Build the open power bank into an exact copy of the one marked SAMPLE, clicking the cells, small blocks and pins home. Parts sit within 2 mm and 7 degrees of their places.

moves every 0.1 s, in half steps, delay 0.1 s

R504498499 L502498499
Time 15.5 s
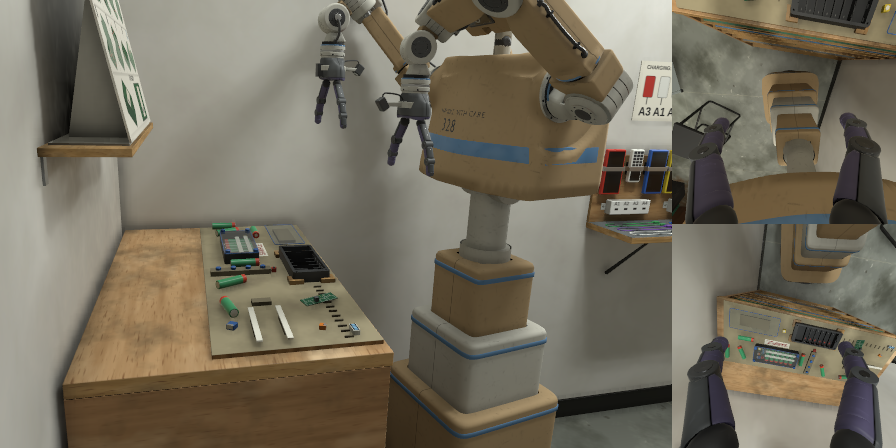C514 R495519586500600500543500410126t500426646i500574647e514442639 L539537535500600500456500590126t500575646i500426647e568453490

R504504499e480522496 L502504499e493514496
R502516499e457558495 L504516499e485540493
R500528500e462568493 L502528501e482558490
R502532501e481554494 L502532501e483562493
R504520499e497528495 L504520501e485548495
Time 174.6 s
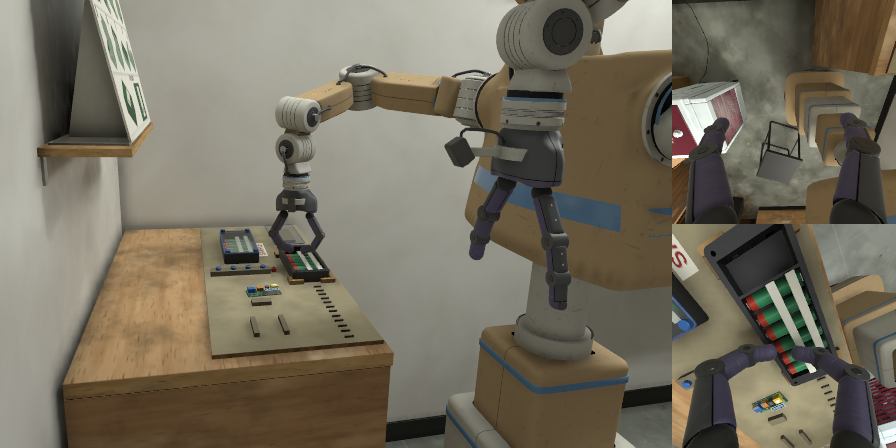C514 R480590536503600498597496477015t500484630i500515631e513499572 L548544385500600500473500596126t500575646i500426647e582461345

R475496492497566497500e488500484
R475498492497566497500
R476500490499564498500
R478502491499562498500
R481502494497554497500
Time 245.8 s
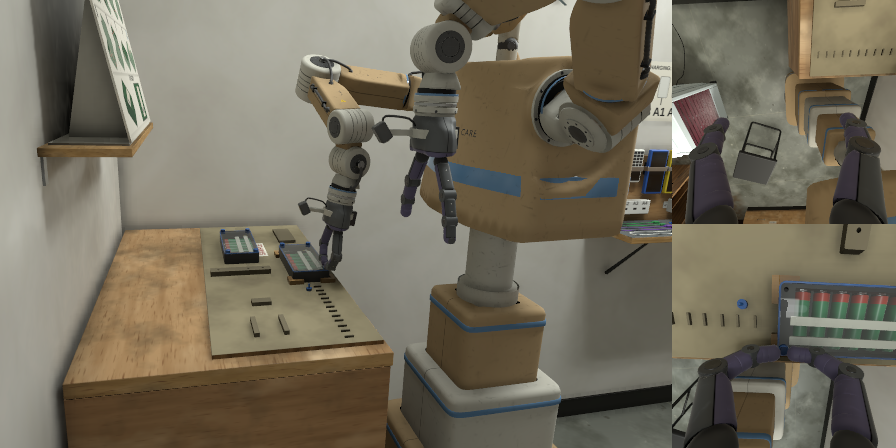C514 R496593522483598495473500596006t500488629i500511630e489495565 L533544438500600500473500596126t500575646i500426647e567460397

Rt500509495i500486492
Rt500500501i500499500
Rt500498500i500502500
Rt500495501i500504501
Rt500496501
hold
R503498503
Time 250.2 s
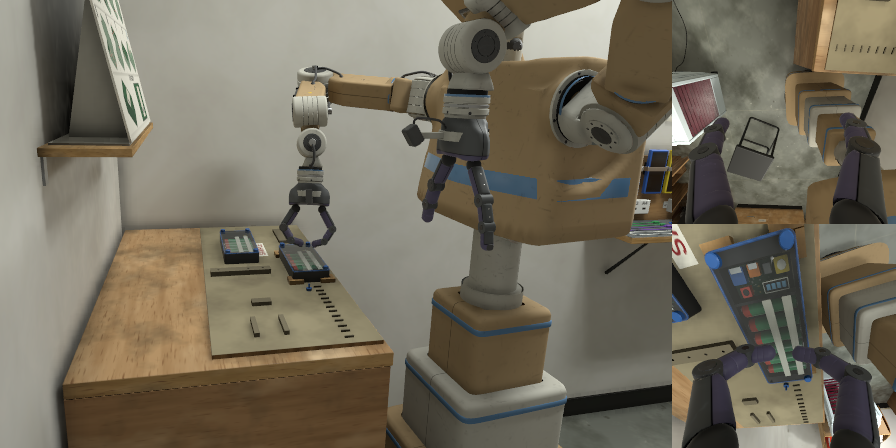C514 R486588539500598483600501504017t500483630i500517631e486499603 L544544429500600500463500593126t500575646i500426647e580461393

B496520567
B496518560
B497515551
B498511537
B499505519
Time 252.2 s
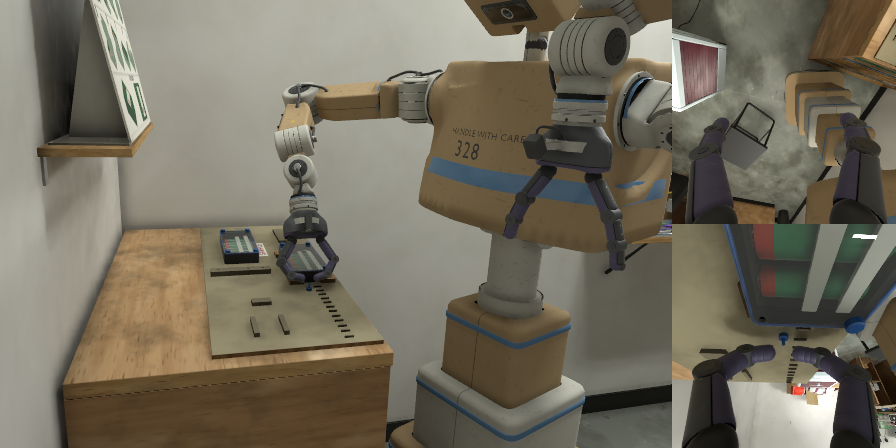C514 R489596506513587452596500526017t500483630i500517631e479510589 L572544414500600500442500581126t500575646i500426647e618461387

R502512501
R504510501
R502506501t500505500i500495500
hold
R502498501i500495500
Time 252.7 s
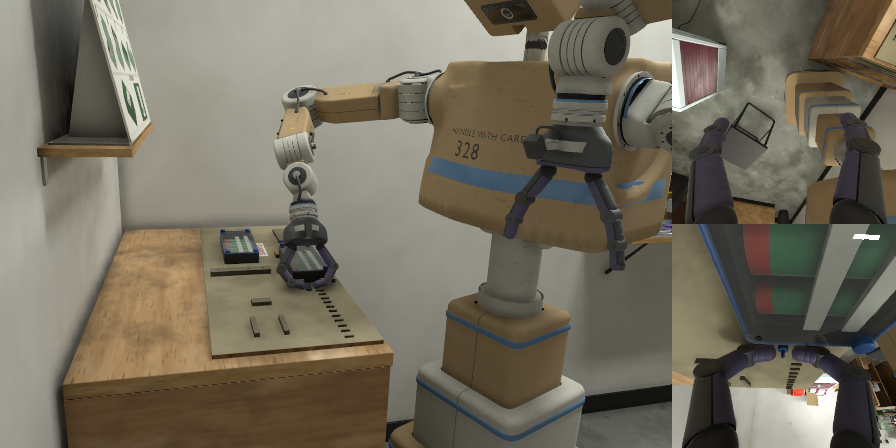C514 R489600506513587452597500526013t500485630i500515631e479512588 L572544414500600500442500581126t500575646i500426647e618461387

Rt500503500i500495500
Rt500503500i500495500
Rt500498500i500499499
Rt500500499i500496498
Rt500501498i500495497
R502496499t500504498
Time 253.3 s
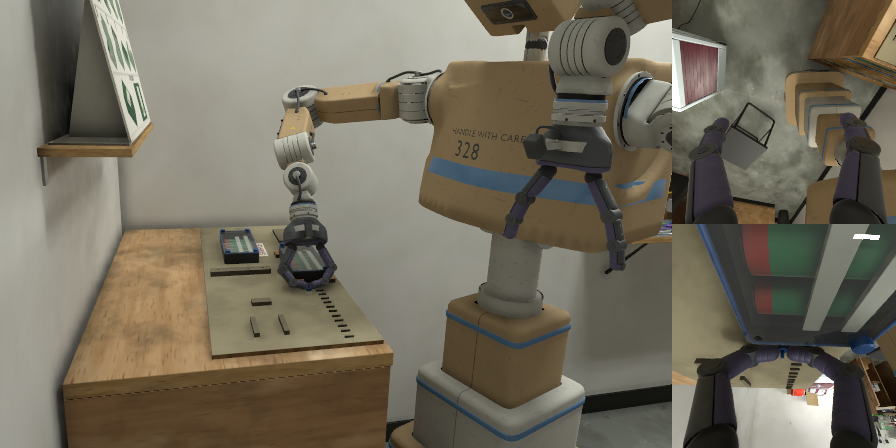C514 R489600506513587452597500526007t500487630i500510630e480512588 L572544414500600500442500581126t500575646i500426647e618461387

R502486501
R502476501499500502500i500495497
R502474499505496510500t500504498i500494497
R501476498513490521500
R491474495520486529500
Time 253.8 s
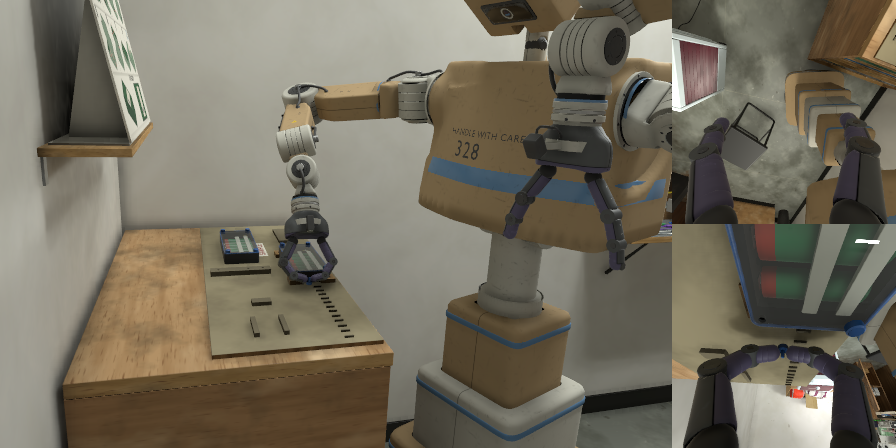C514 R489596506510589454596504528006t500487630i500510630e479511588 L572544414500600500442500581126t500575646i500426647e618461387

R483474495526482537500t500503498i500496498e473462417
R476478495529480540500
R475484494532480539500t500504498i500495498
R473488494533480537500i500494497
R470492495533480535500
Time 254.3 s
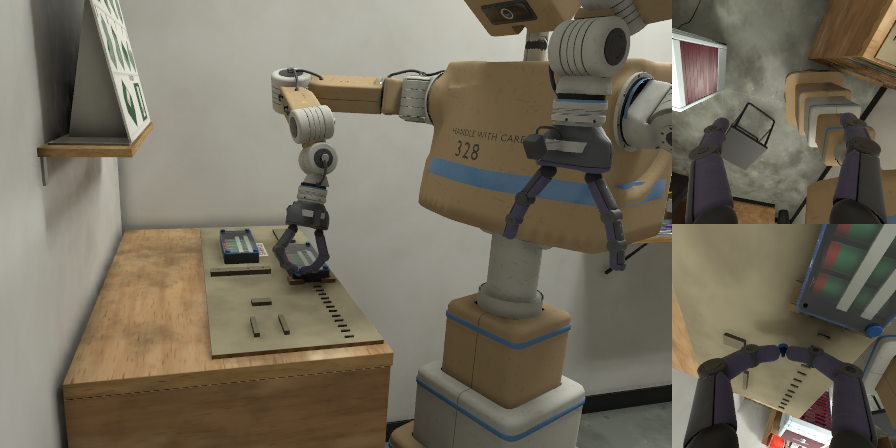C514 R482591505485596477584525548006t500488630i500510631e473502569 L572544414500600500442500581126t500575646i500426647e618461387

R470496495536480534500e511462376
R470498495538480534500e526454361
R470498495538480533500e538462367
R470500495539482531500e549476373
R470502495539482529500e557492382
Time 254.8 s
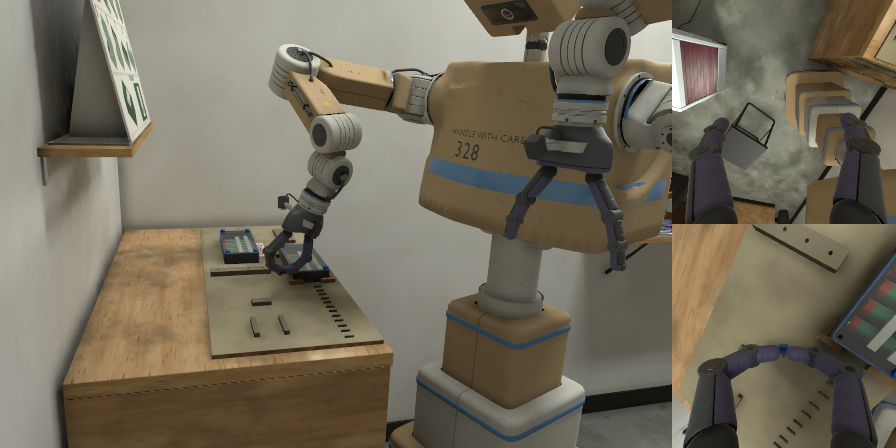C514 R473591504458591503564528571006t500488630i500510631e477493536 L572544413500600500442500581126t500575646i500426647e618461387

R470506497541482529500e564512388
R471510498542484527500e563534402
R476514497540484525500e561550418
R482518497537486522500
R490520499532490518500
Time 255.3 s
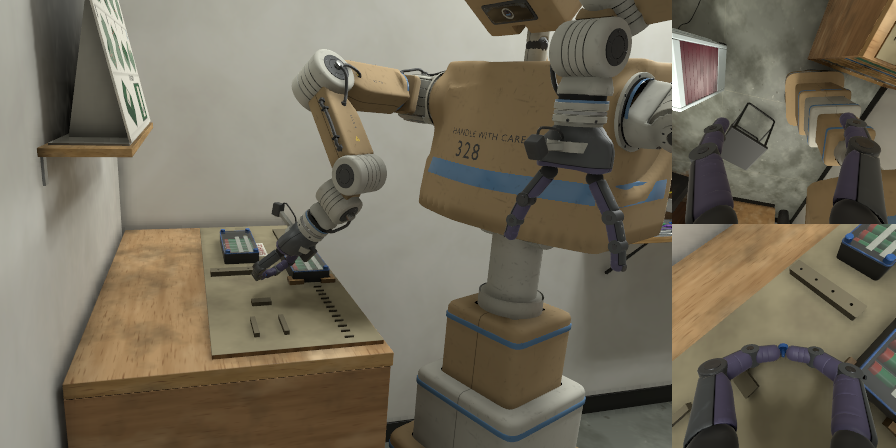C514 R465593503436572525547511588006t500488630i500510631e493497509 L572544413500600500442500581126t500575646i500426647e618461387

R495518503525494514500
R499514504516496509500
R501512502t500503498i500496498
R503512503502498501500t500502499i500497499
R503510505
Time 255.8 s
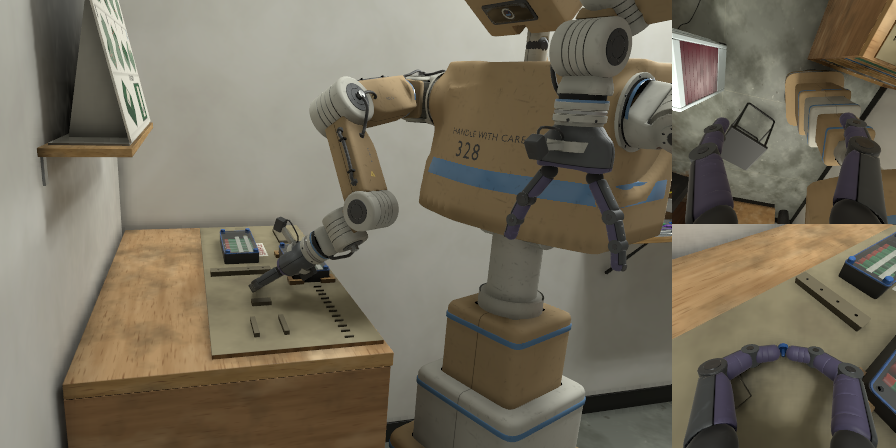C514 R463597503429562534543500590006t500488630i500510631e502509501 L572544413500600500442500581126t500575646i500426647e618461387

R501506504
R499502502i500497498
hold
R501500502
hold
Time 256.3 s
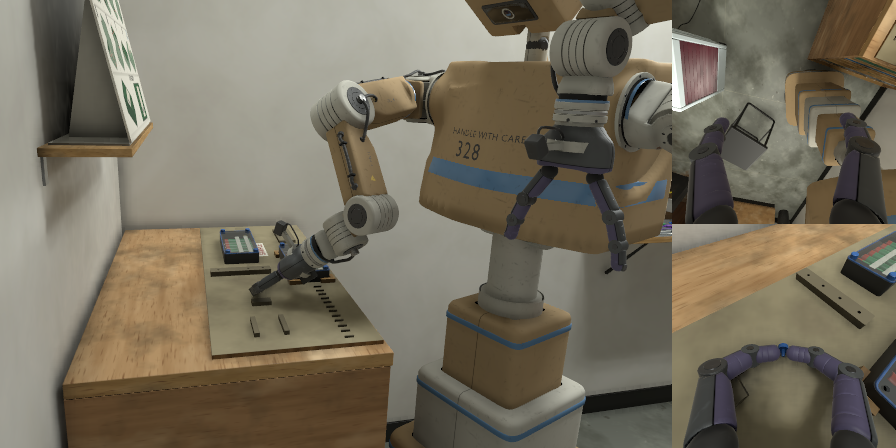C514 R463599503429561533542500591006t500488630i500510631e503510501 L572544413500600500442500581126t500575646i500426647e618461387

Ri500497499
Rt500501500i500499500
Rt500499500i500501500
Rt500496500i500503500
Rt500494500i500506500
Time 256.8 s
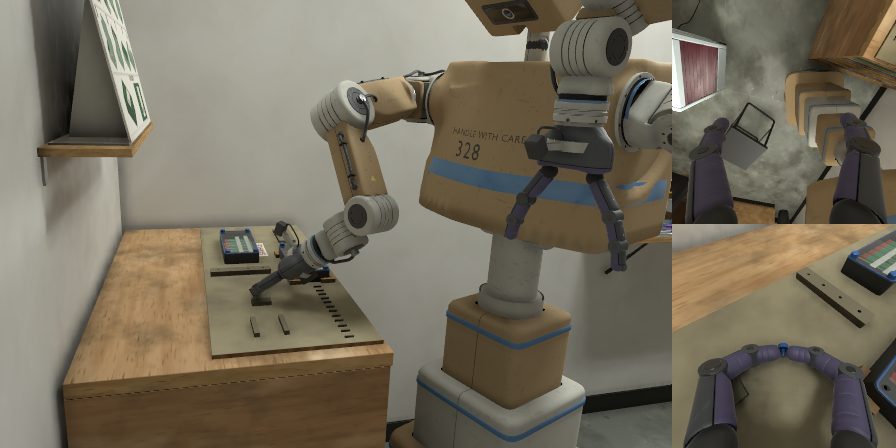C514 R464599503429562533542500591007t500487630i500511631e503510501 L572544413500600500442500581126t500575646i500426647e618461387

Rt500496500i500506500
hold
hold
R501496502
R501492502
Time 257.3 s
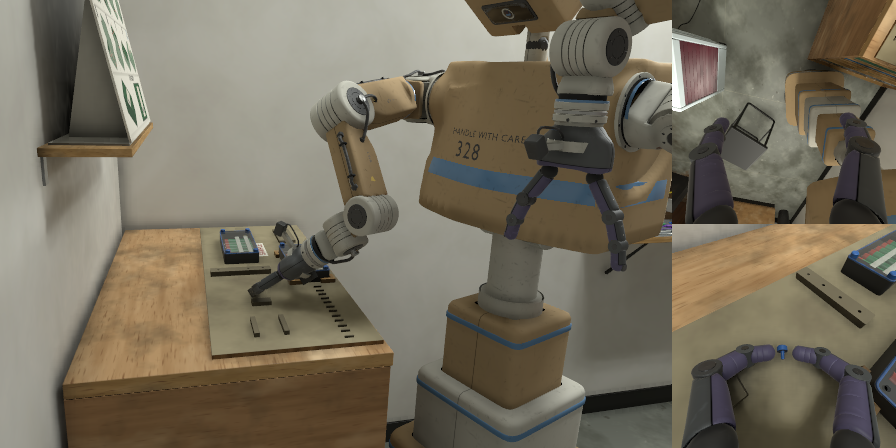C514 R463599503429562533542500591018t500482630i500517631e503510501 L572544413500600500442500581126t500575646i500426647e618461387

R501488502
R499482504
R499480504
R501484504497500491500
R499490504491500481500
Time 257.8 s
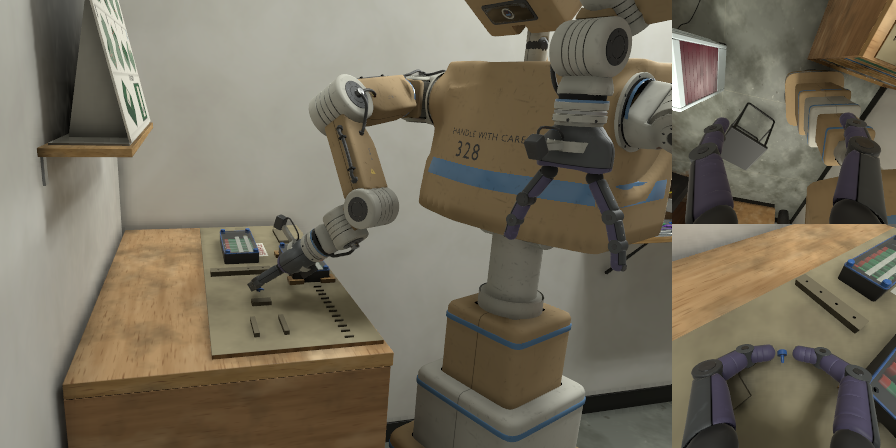C514 R463596503429562533542500591018t500482630i500517631e502508501 L572544413500600500442500581126t500575646i500426647e618461387

R496492505487500469500
R499492504483500461500
R499490504481502461500
R499490504479502458500e438464592
R498490501479500458500e436490608
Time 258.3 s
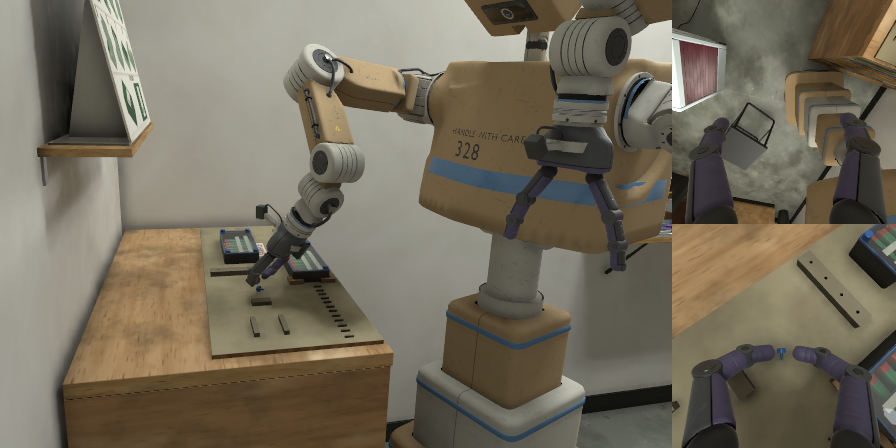C514 R463594503452585523543500591018t500482630i500517631e488494515 L572544413500600500442500581126t500575646i500426647e618461387

R497490503481500459500e448500603
R496494505481500459500e461508593
R499494504481500461500
R499494502482500463500
R499496502483500466500
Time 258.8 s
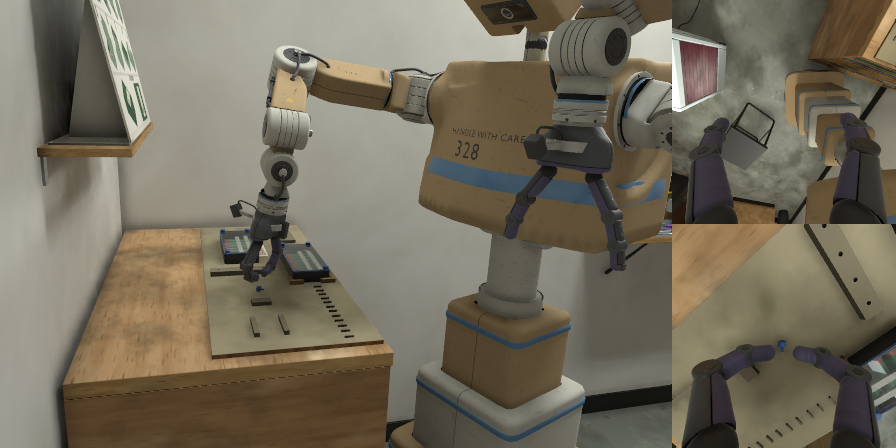C514 R464593503486599507542499591018t500482630i500517631e476493541 L572544414500600500442500581126t500575646i500426647e618461387

R502498501485500473500
R502498501489500480500
R501498502493500488500
R501496502497500491500
hold
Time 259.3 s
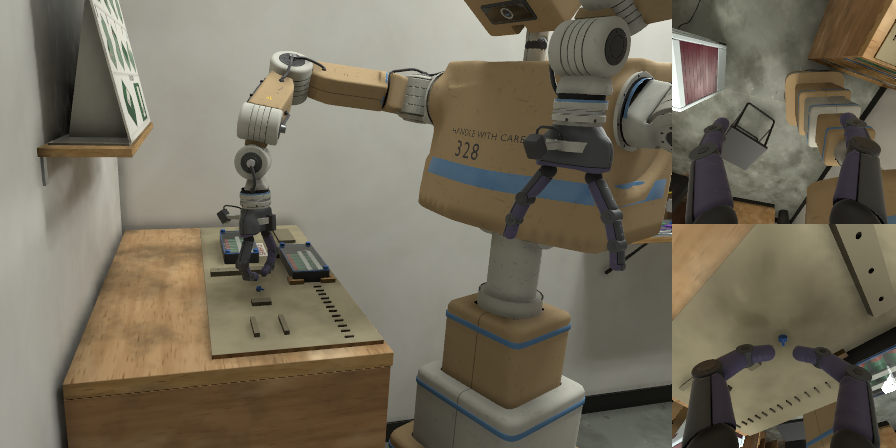C514 R464593503507600497542500591018t500482630i500517631e474495550 L572544414500600500442500581126t500575646i500426647e618461387

hold
hold
R502498501497500497500
R501500502495500490500
R499504504491498476500
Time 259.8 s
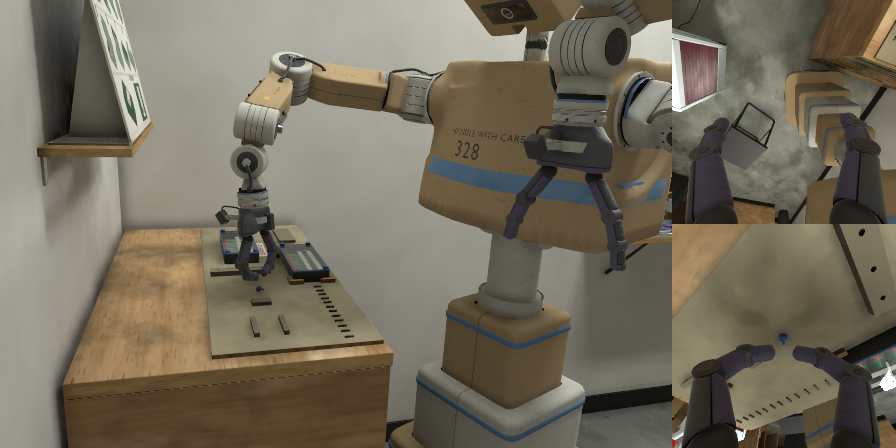C514 R464593503510599495542500591018t500482630i500517631e474495550 L572544413500600500442500581126t500575646i500426647e618461387

R499506504485494462500
R499508504480494450500
R498508501477494447500
R498506499480494456500
R500502500485496468500
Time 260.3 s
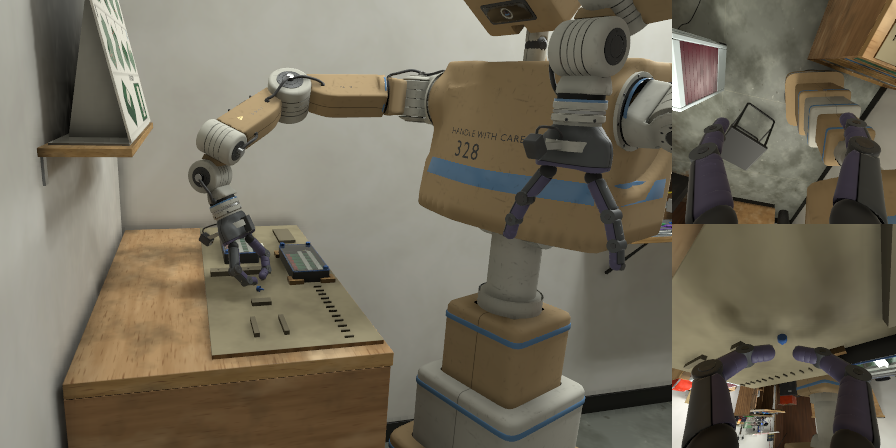C514 R464596503548586482537499593018t500482630i500517631e474504546 L572544414500600500442500581126t500575646i500426647e618461387

R502498501491498481500
R504498501493498488500
R504504501
R506510502
R504510501
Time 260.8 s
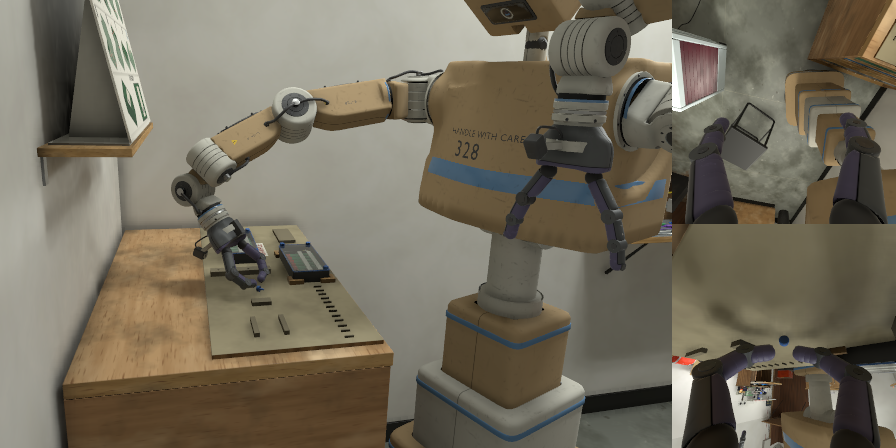C514 R464597502560577477535500594018t500482630i500517631e477514537 L572544414500600500442500581126t500575646i500426647e618461387

R503508503
R503506503
R504504501500500500500t500506500i500495500
hold
Rt500506500i500495500
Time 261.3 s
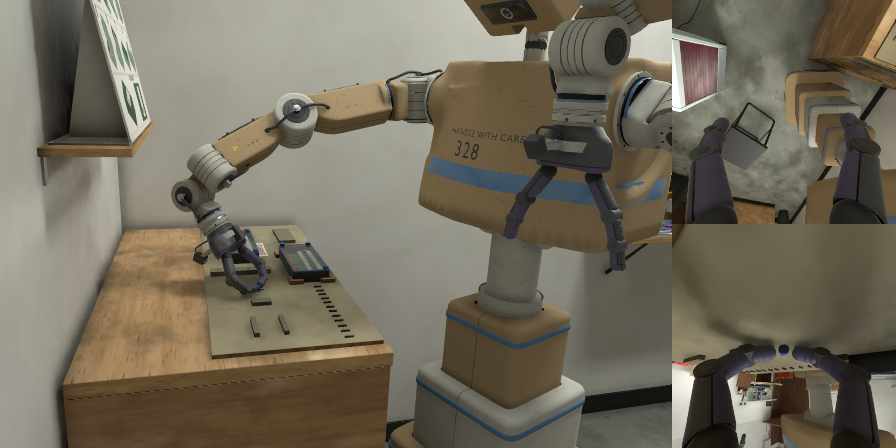C514 R464599502560577478535500594013t500485630i500515631e478517536 L572544414500600500442500581126t500575646i500426647e618461387

Rt500503500i500495500
Rt500501500i500497500
Rt500499499i500497498
Rt500501498i500494496
Rt500503497i500492495
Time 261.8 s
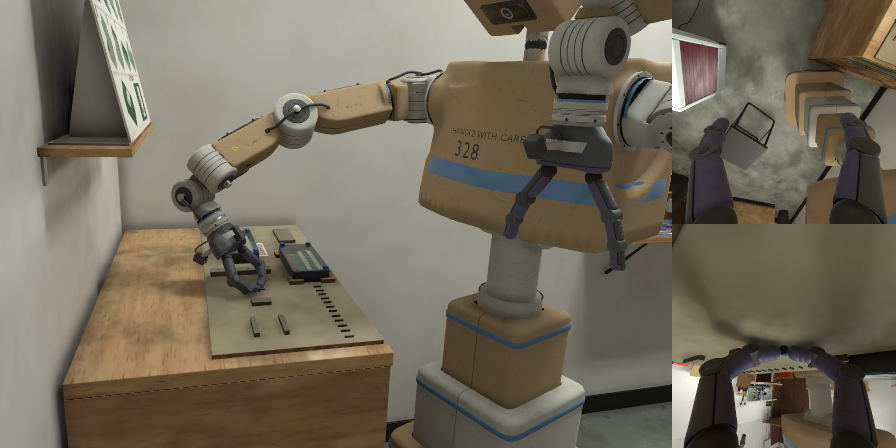C514 R464599502560577477535500594007t500488630i500511631e478517536 L572544414500600500442500581126t500575646i500426647e618461387

R504496501t500504497i500494496
R504486501t500506497i500493496
R504476501
R503472503505502510500
R503474505511502520500i500492496
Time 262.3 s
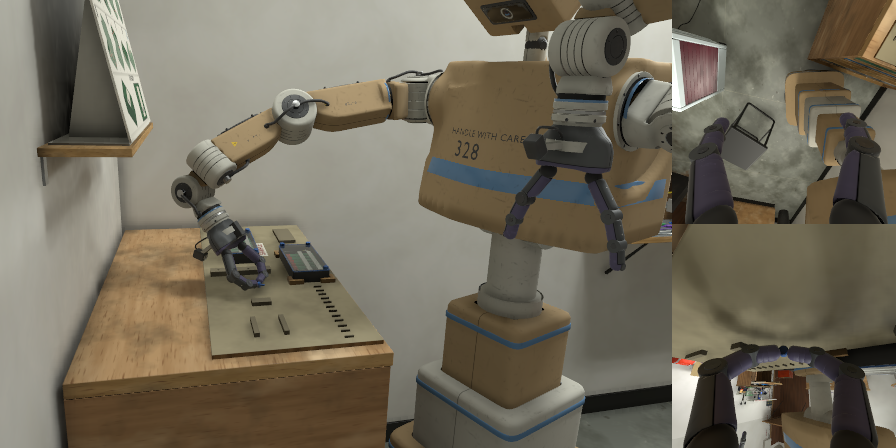C514 R464597502559577478535500594007t500488630i500511630e477515536 L572544414500600500442500581126t500575646i500426647e618461387

R501472511514500529500
R497472518516500536500
R493472523517500539500
R490480526519500539500
R488486526519500541500e500476527
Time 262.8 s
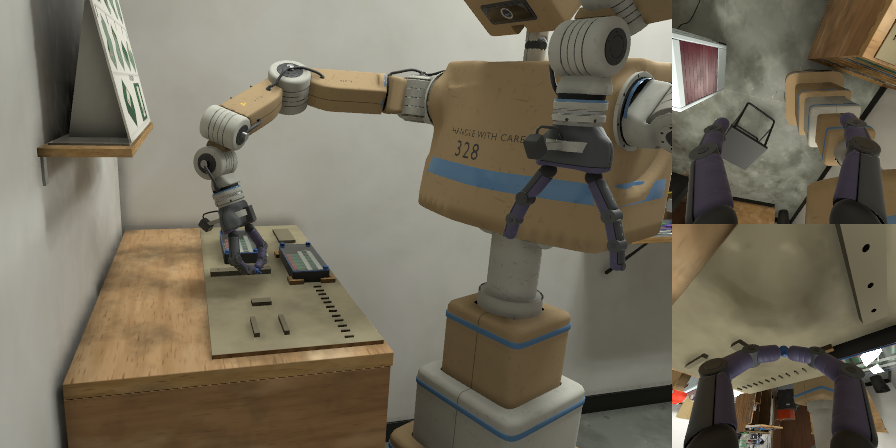C514 R462591506533594489537498593006t500488629i500511631e474500550 L572544414500600500442500581126t500575646i500426647e618461387

R486490525517500541500
R485492527517502539500
R485494527517502539500
R488496526517502541500
R488498526517502541500
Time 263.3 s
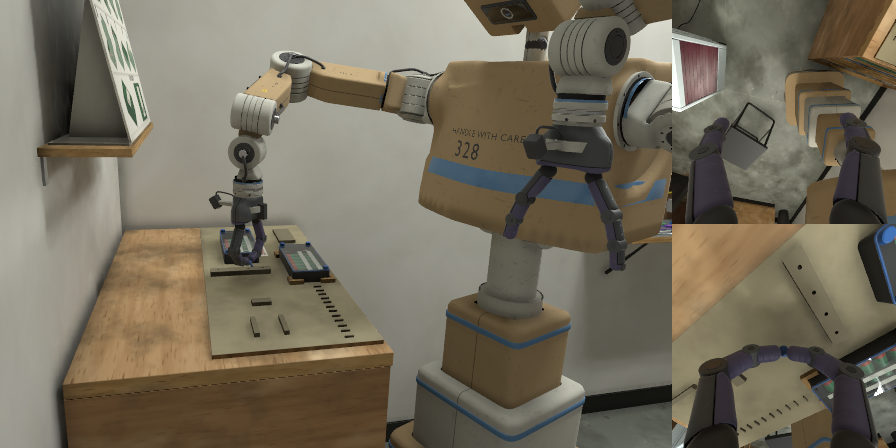C514 R456590514496600505539497592005t500489629i500511630e474494556 L572544414500600500442500581126t500575646i500426647e618461387

R486498525517500541500
R485498527519500541500
R487500528517502541500
R487502528517502539500e509502442
R485502527517502541500e514506427
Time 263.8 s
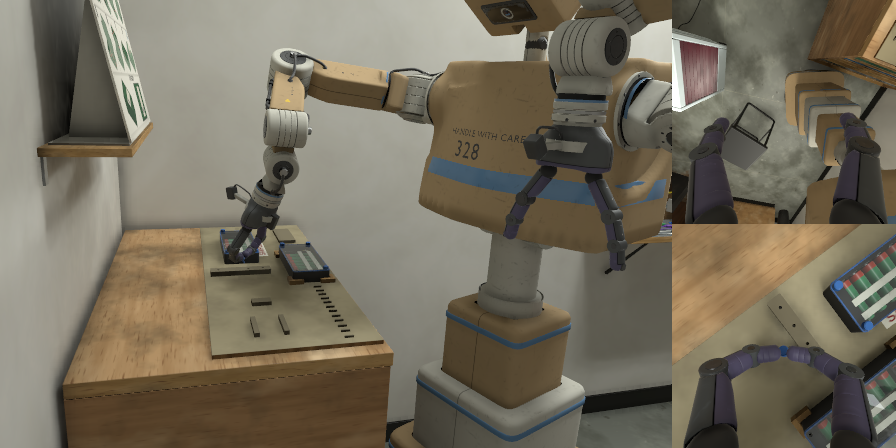C514 R452590520463591519541498591005t500488630i500510630e474494549 L572544413500600500442500581126t500575646i500426647e618461387

R486502525517502541500e520510420
R491506522514500536500e525518420
R492508520512500531500e527524425
R494508513509500524500e525526439
R498508508506502514500e516526461
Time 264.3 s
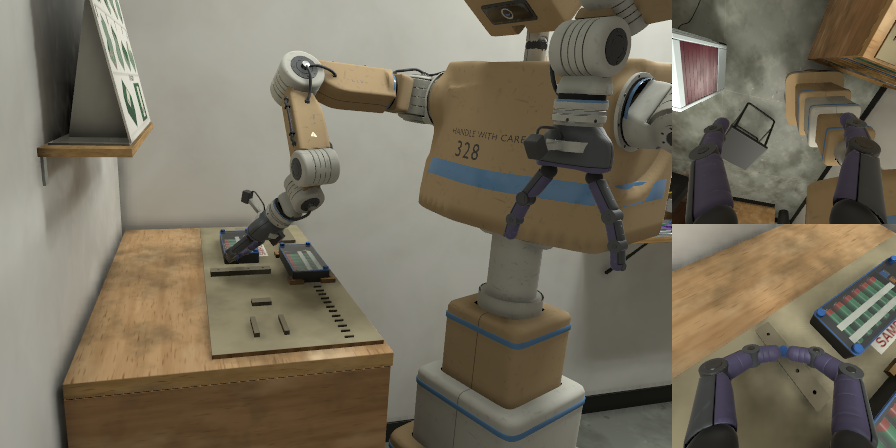C514 R447591527434569530542500591005t500488630i500510630e480497530 L572544413500600500442500581126t500575646i500426647e618461387

R501508504503502509500e510522476
R501506502503500505500
R501504502
R501504502
hold
